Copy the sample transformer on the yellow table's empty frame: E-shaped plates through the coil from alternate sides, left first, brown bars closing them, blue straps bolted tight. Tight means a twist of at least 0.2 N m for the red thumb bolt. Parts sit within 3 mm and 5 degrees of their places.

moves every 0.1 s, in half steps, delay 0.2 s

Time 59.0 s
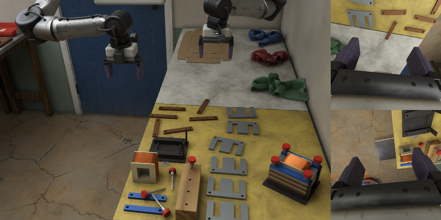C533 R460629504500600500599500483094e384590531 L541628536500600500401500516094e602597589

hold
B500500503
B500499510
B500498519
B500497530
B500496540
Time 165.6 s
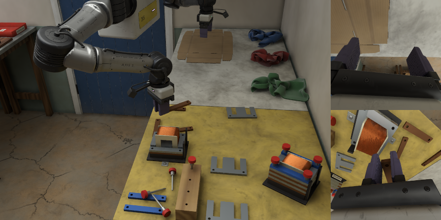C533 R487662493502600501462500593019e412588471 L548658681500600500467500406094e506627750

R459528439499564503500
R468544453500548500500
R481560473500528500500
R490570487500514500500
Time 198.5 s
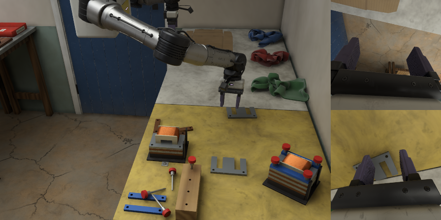C533 R563686539494597475402499522050e505606512 L504658703500600500487500401094e449627762

R532516512497484499500
R514508502
hold
R500500500
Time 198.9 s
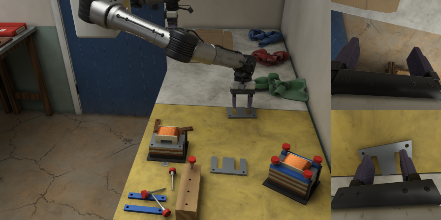C533 R573690543498596472400499505050e510609521 L504658703500600500487500401094e449627762

hold
hold
hold
R499506498
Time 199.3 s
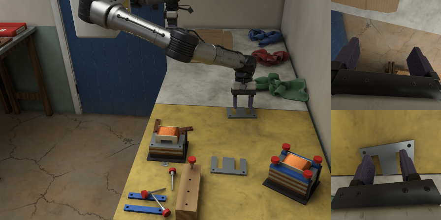C533 R573690543498596472400500505050e510609521 L504658703500600500487500401094e449627762

R500512500
R500520500
R500526500
R500528500
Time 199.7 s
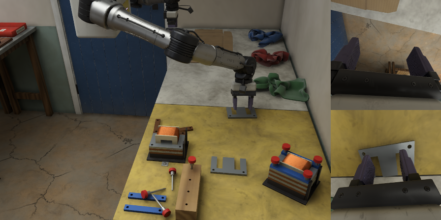C533 R573692543498596472400500505050e510611521 L504658703500600500487500401094e449627762

R498526501
R500518500
R500512500
R500506500
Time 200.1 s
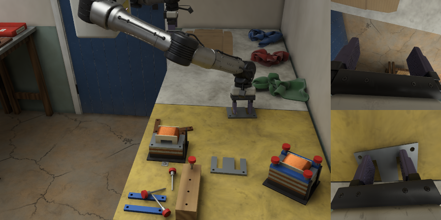C533 R573697543498596472400500506050e509614523 L504658703500600500487500401094e449627762

hold
hold
R500500500500500500460
R500500500500500500460
R500500500500500500460
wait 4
